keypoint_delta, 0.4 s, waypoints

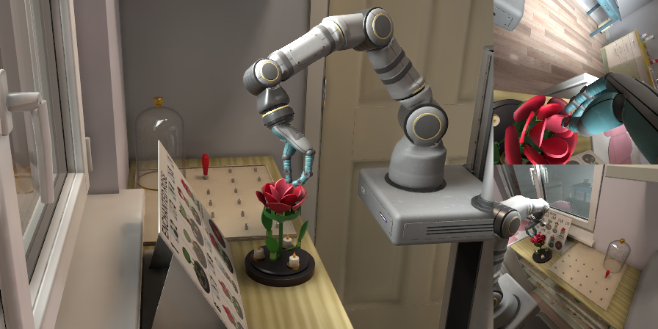R 101 499 1176, -15 98 -9, 83 8 -56, 6, tips 12 30 105, 18 49 106, 3 49 105. Base. Camera 711, 0 37 93, 100 -1 0

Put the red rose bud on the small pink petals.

R507457504496500502504501497t501499500i500499500m500500501 B500500500
